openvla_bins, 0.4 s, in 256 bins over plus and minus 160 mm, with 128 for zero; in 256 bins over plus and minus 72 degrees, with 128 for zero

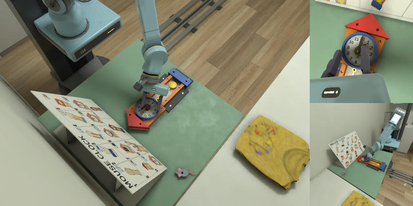R -39 2 888, -20 92 33, -96 -24 10, 49. Base. Camera 1610, 1 -46 -89

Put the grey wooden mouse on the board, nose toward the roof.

142 149 101 144 124 114 173 128 128 128
